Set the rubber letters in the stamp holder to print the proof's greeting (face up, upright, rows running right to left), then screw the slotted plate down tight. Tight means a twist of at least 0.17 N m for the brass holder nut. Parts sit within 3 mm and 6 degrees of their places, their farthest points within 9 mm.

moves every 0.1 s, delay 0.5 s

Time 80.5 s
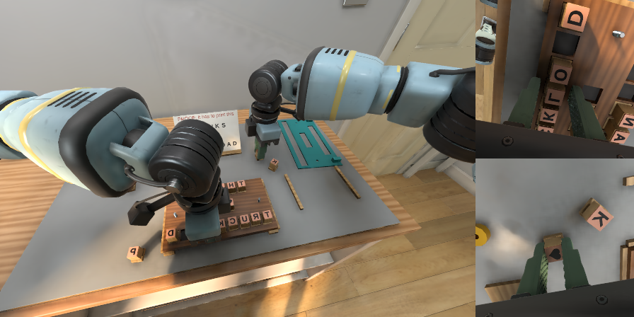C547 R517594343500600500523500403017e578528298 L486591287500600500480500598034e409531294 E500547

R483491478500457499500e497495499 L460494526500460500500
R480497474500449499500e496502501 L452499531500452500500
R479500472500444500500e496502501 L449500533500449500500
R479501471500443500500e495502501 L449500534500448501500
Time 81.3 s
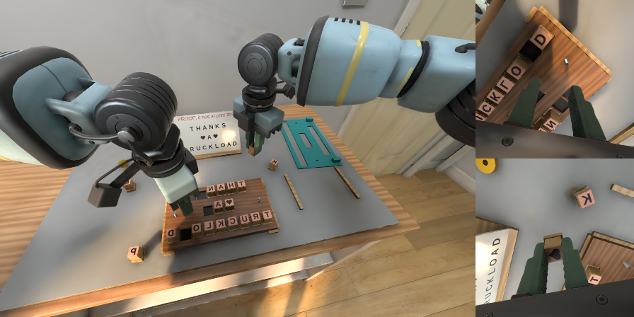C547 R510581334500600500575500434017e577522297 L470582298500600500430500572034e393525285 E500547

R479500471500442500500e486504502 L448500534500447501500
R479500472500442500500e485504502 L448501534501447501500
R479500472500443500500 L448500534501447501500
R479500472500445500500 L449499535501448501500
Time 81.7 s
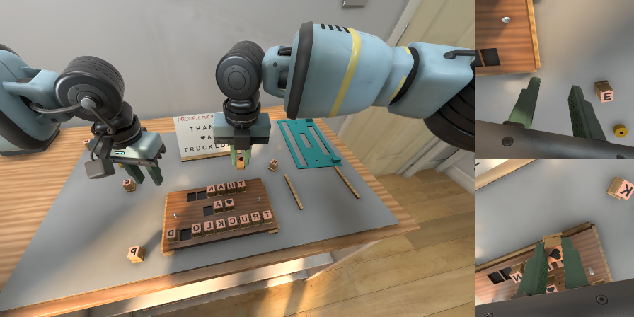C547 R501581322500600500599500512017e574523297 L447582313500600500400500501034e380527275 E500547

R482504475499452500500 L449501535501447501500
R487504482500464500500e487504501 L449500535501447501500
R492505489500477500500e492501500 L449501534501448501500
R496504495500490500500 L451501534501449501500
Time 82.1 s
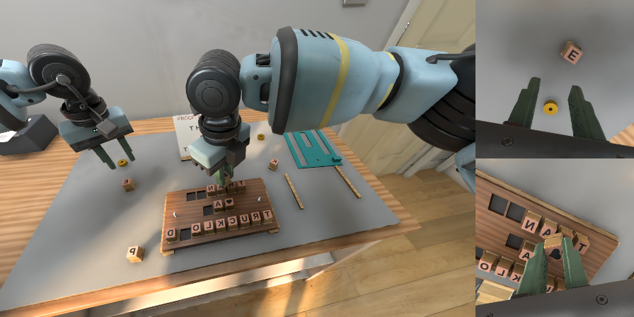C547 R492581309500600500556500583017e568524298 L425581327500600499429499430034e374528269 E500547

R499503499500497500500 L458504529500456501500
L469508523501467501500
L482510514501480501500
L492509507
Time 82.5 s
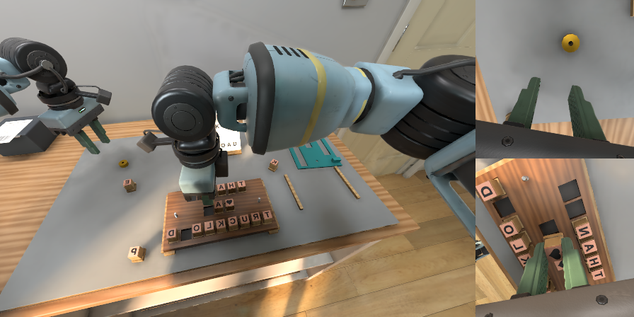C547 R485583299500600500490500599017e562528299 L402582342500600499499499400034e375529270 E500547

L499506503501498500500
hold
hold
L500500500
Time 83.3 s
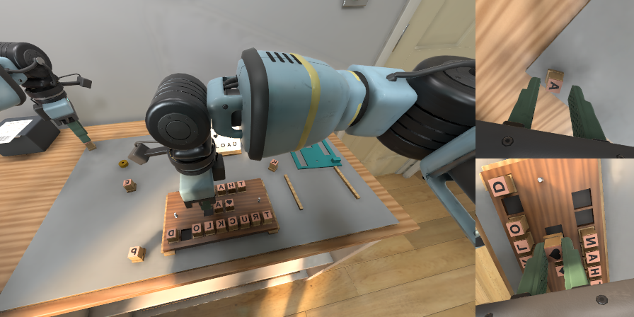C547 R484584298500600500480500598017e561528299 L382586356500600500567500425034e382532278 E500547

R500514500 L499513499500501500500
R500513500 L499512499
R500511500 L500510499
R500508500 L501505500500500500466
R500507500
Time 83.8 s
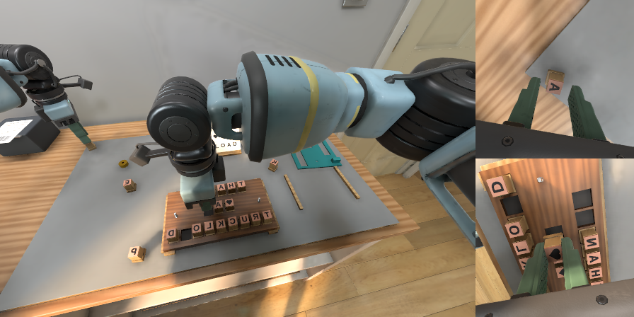C547 R484585298500600500480500598017e561529299 L381588355500600500565500424034e382533278 E500547

R500505500 L500500501
hold
hold
hold
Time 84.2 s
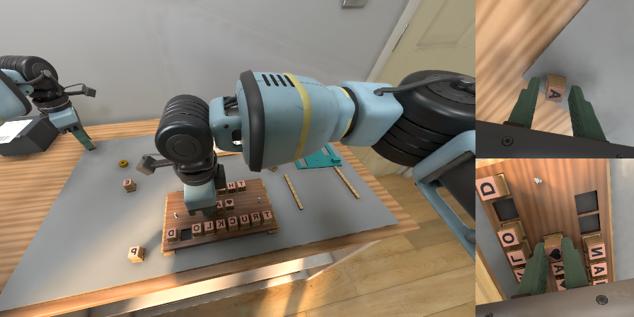C547 R484591298500600500480500598017e561532299 L381593355500600500565500424034e381535278 E500547

hold
R500502500500500500517
hold
hold
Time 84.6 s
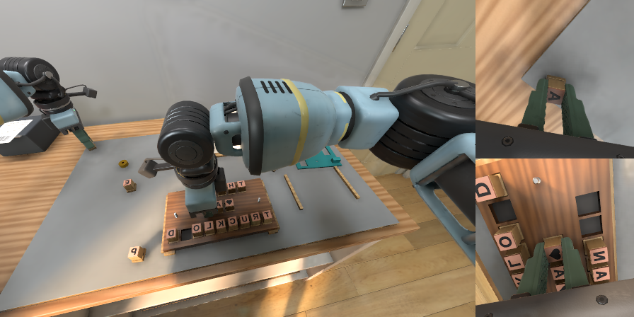C547 R484593298500600500480500598017e560533300 L381593355500600500565500424017e382536278 E500547

hold
R500495500 L500496500
R500487500 L500488500
R502477501 L502479499500502500500
R506469502 L504472496500505500500
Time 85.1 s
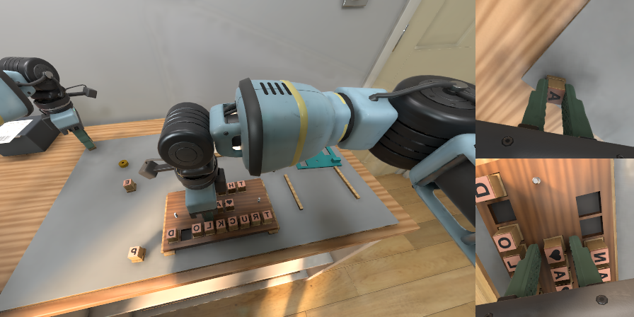C547 R484593298500600500480500598034e560533300 L381593355500600500565500424017e382536278 E500547

R516468505e504491499 L512474490500514500500e494484492
R531475509e530484496 L524482481499527500500
R545485513 L535491473499540500500
R554493516 L543496468499548500500
R558499517 L546500465499551499500
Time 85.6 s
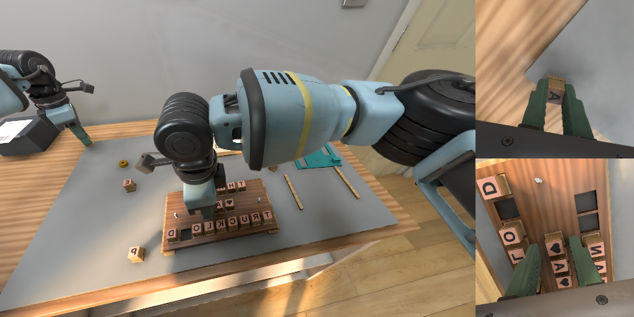C547 R484588298500600500480500598034e561531299 L381589355500600500564500423017e382534278 E500547

R558500518e552503486 L546501464499552499500
R558500518e551501482 L547501464499553499500
R559500518 L547500464499554499500
R558500518 L547500464499553499500e499497498
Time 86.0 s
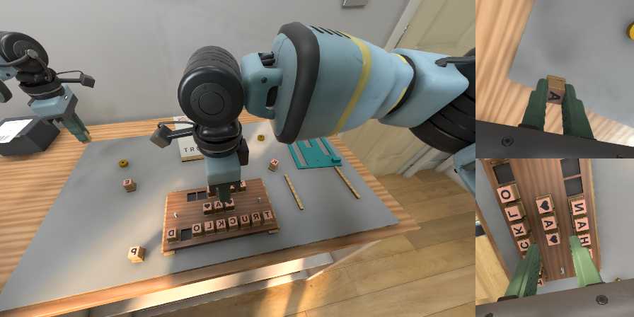C547 R493577301500600500480500598034e573525298 L389581349500600500539500408017e377528272 E500547

R557500517 L546501464499553499500e502495501
R549500515 L546500465499553499500
R537500511 L547500464499553499500
R522499507 L547500465499553499500
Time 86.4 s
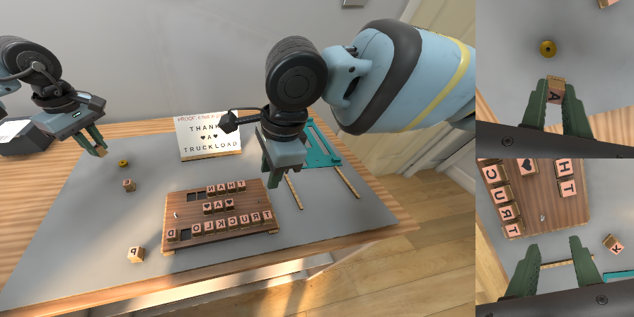C547 R521576309500600500480500598034e596526292 L410580333499600501457500410017e372529266 E500547

R509500503 L547501465499553500500e516496518
L546501465499552500500e519494520
L546500465499552499500e524494522
L545501465499552499500e529496524
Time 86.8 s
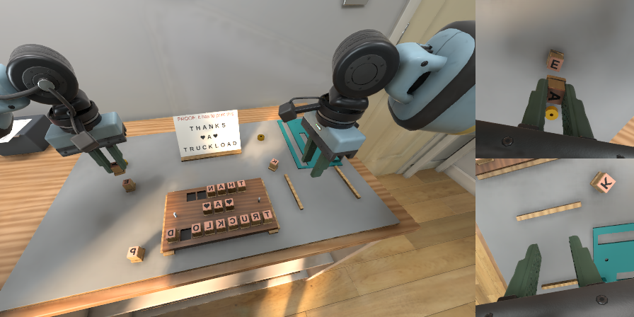C547 R544576316500600500480500598034e613529282 L430580317500600500406500467017e372527266 E500547

L545501466499551499500e534497526
L539502470499544499500e533498523
L529504478499533500500
R500500500 L517504487500520500500
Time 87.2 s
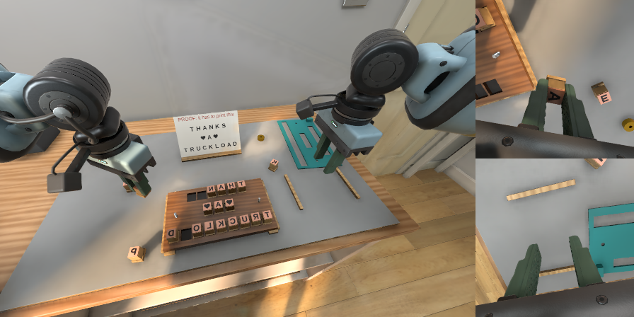C547 R550577318500600500480500598034e617530280 L450580303499600501410499544017e379526274 E500547

L507504495500509499500
L502503499
L500502500500500500500
hold
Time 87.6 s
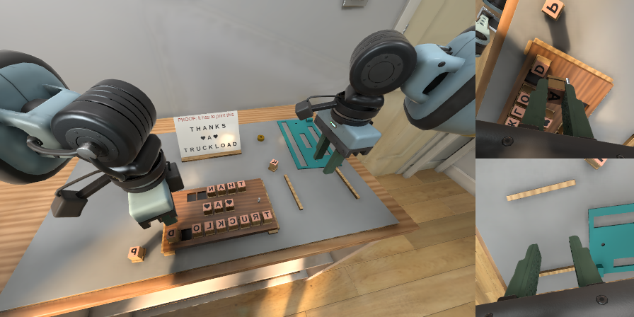C547 R550577318500600500480500598034e616530280 L469581288500600500462500593017e392525284 E500547

hold
hold
L500505500
L500511501
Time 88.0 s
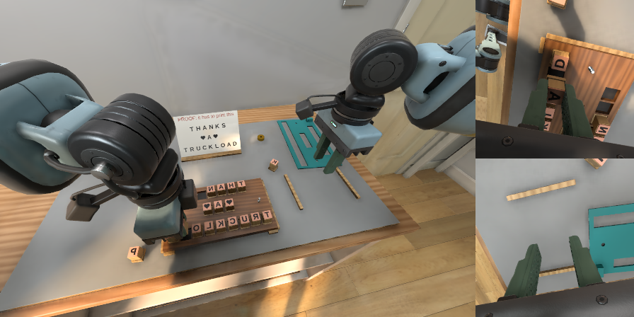C547 R550576318500600500480500598034e616530280 L474582285500600500481500598017e396526287 E500547

L500514500
L500514500
L500511500
L500509501
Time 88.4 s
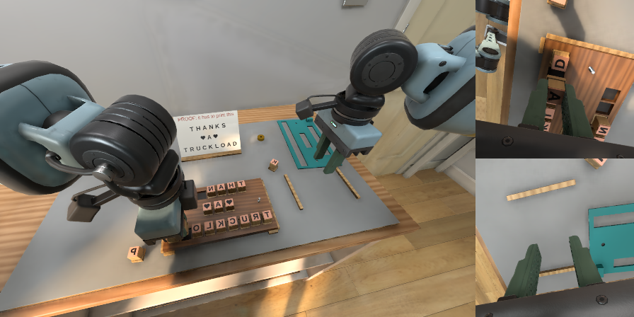C547 R550576318500600500480500598034e616530280 L474583284500600500481500598017e397526287 E500547

L500508500
L500507500
hold
hold
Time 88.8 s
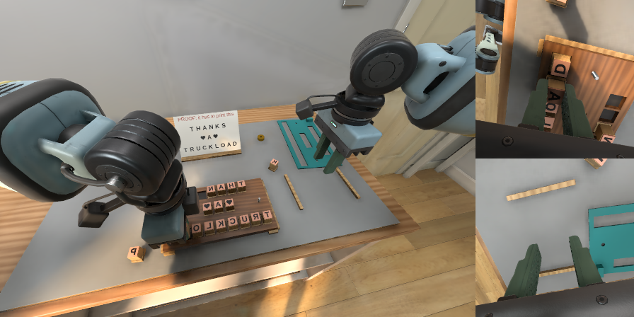C547 R550576318500600500480500598034e616530280 L474588285500600500481500598017e397529288 E500547

L500501500500500500517
hold
hold
L500500500
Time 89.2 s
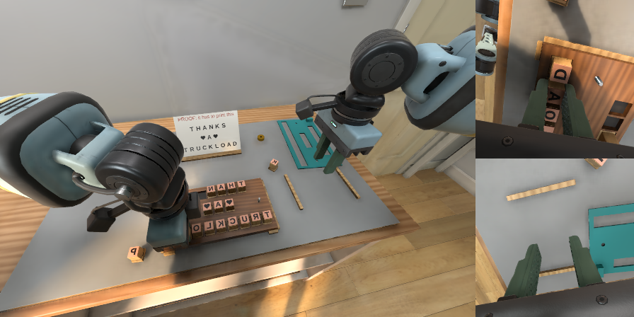C547 R550576318500600500480500598034e616530280 L474591285500600500481500598017e397531288 E500547

L500499500
L500492500
L500483501
L499472502500497500500e497480495
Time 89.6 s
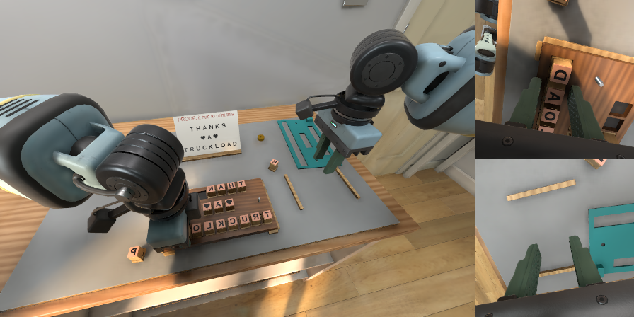C547 R550576318500600500480500598034e616530280 L474592285500600500481500598034e397531288 E500547

Re500498499 L497463505500491500500
L493457512500479500500
L488456520500466500500
L484463527500456500500
L482470530500450501500e489483487
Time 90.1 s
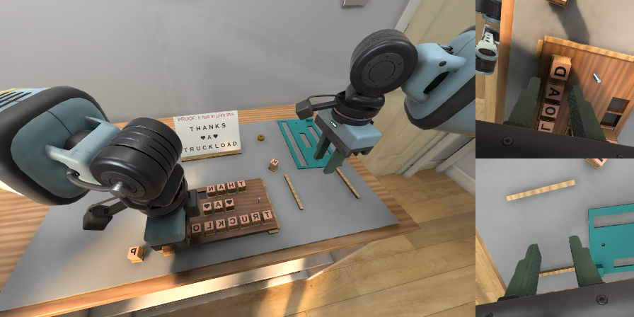C547 R550576318500600500480500598034e616530280 L474588285500600500481500598034e397529288 E500547

L481482531500447501500e490488489
L481492531501447501500e491493491
L481499532501447501500e493498494
L481500531501447500500e495498495
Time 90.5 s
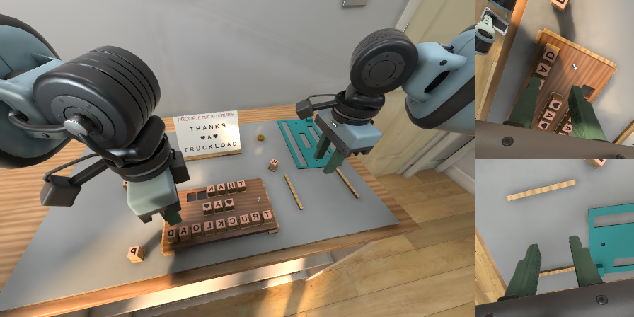C547 R550576318500600500480500598034e616530280 L471571290500600500452500588034e394519284 E500547

L481500530500448500500e496498496
L482500529500450500500e498497497
L486501523501461501500e499497498
L491500516501473501500
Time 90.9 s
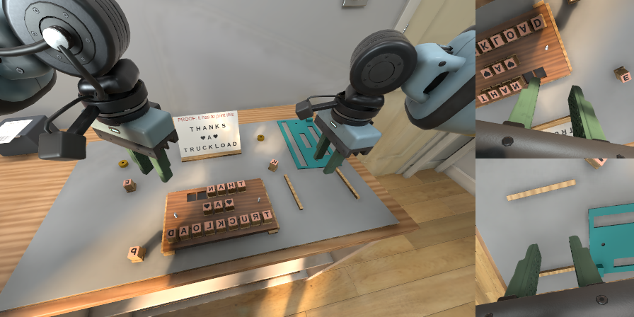C547 R550577318500600500480500598034e616530280 L463562303500600500405500531034e390514279 E500547

L496500509501486500500
L499500503500495500500
hold
L500500500
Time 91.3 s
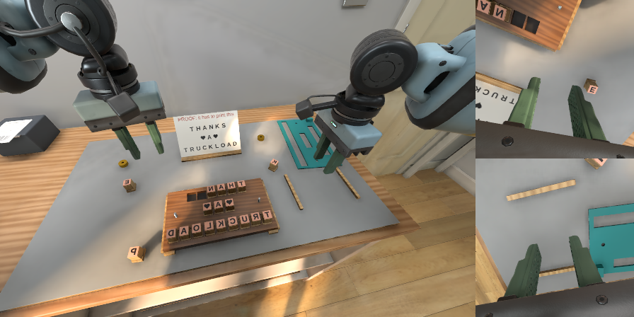C547 R550576318500600500480500598034e616530280 L455562316500600499410500456034e388513277 E500547

hold
hold
B500500495
B500500482
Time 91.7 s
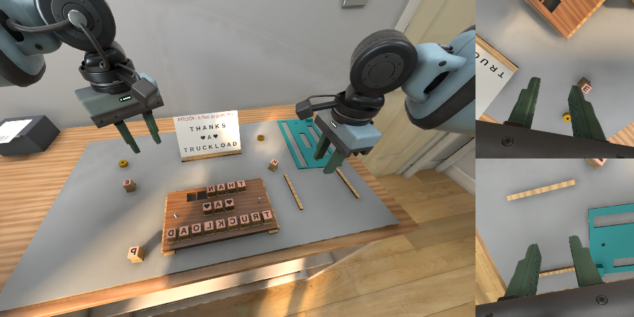C547 R550576318500600500480500598034e616530280 L452562320500600500425500434034e388513277 E500547

B500500464
B500500448
B500500440
B500500441
B500500451
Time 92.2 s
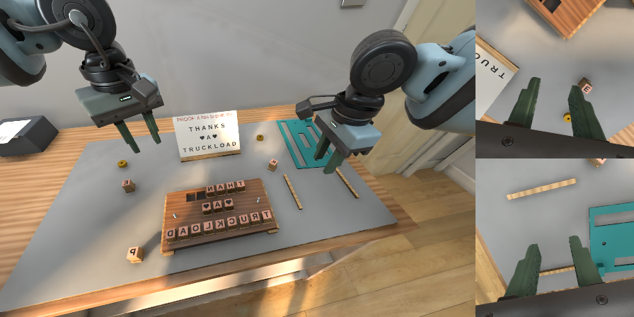C547 R550576318500600500480500598034e616530281 L452562320500600500425500434034e388513277 E500547

B500500467
B500500485
hold
hold
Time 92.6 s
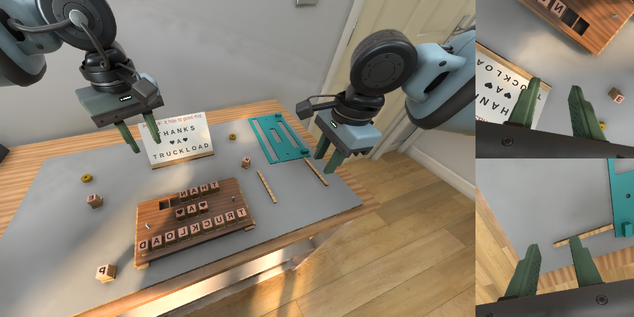C547 R550576318500600500480500598034e614530283 L452562320500600500425500434034e386513275 E500547

hold
hold
hold
L496499505
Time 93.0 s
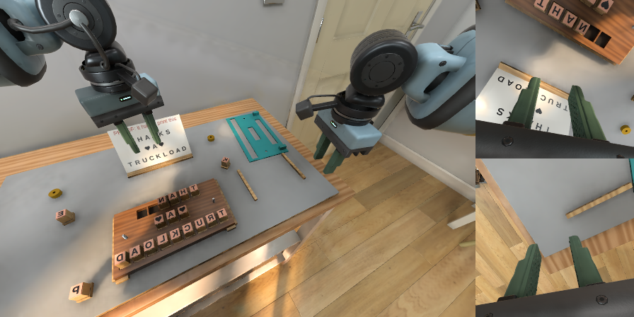C547 R550576318500600500480500598034e616530280 L452562320500600500425499434034e388513277 E500547

L492498512500499500500
L485495523500498499500
L478493532499498499500
L472493538498498498500
L470494542498498498500
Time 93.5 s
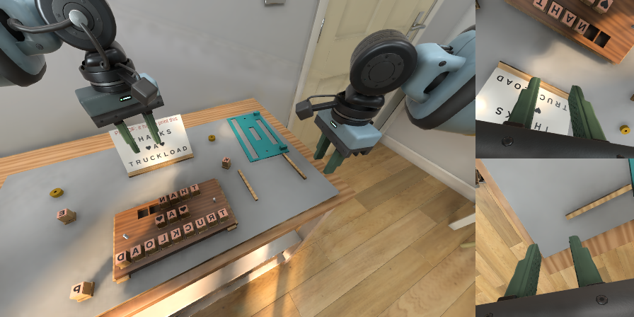C547 R550576318500600500480500598034e616530280 L452562320500600500425500434034e388513277 E500547

L470498543498498498500e514502511
L471502542498498498500
L474508539497498497500
L478516533496499495500
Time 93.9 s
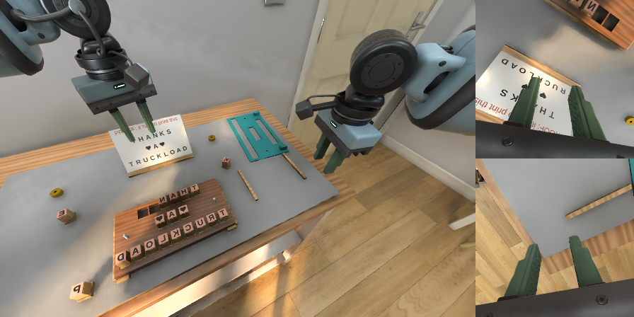C547 R550576318500600500480500598034e616530280 L446560329501600499426500433034e389514278 E500547

L485526523495499494500
L492533512494499494500
L497536503494499494500
L501536499494500494500
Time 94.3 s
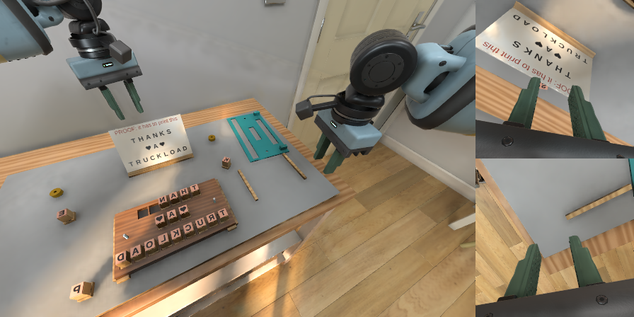C547 R550576318500600500480500598034e616530280 L433559347505600495428500430034e394516283 E500547

L503532497495500495500
L504526497496500496500
L503518497497500497500
L502511498
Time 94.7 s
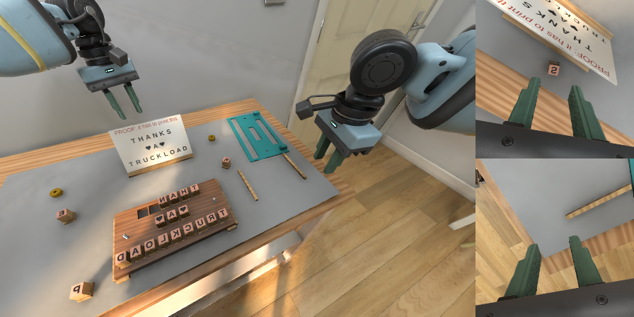C547 R550576318500600500480500598034e616529280 L426567357512599488429500429034e402524289 E500547

hold
L500501500
hold
hold
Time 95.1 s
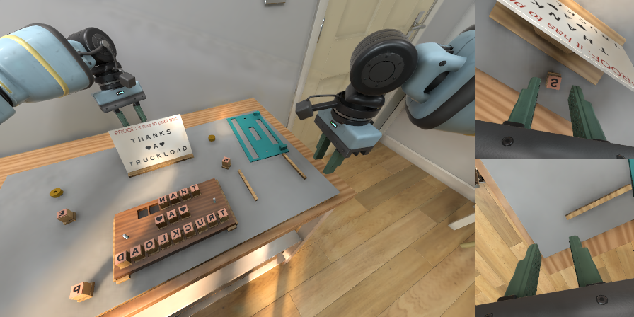C547 R550576318500600500480500598034e616529280 L427583356521596479430500429034e403532291 E500547

R495500501500501500500 L500505500500499500500
R488500504500503500500 L500510499500498500500
R472500509500508500500 L500513499
R457500513500513500500 L500514500500499500500
R445500516500516500500e453493527 L499511500
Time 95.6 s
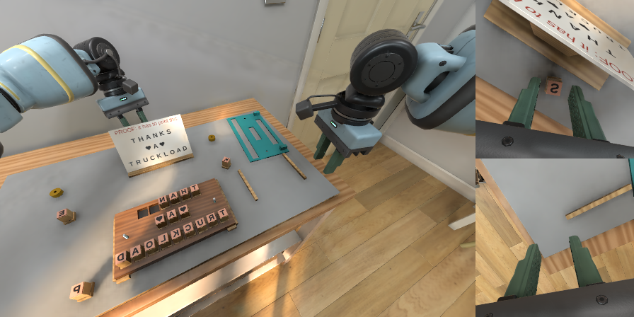C547 R550576318500600500480500598034e616530280 L427586356522595478430500429034e403534292 E500547

R440500518500517500500 L499507500500500500466
R439500518500517500500 L500503500
R439501518500517501500
R440502518500517501500e438498514
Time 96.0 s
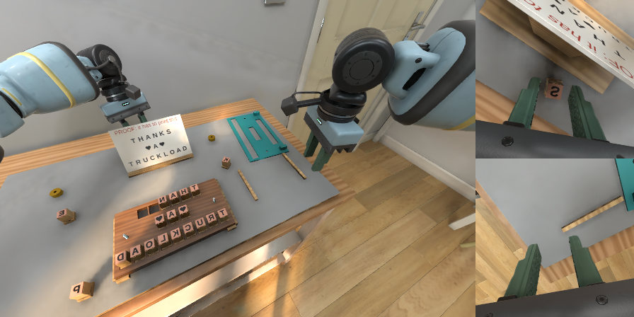C547 R542576321500600500488500599034e612529284 L427590356522595479431500428034e402535291 E500547

R442505517500517500500e440498508
R454514514501514500500
R469523510501509500500
R485524506 L499495501
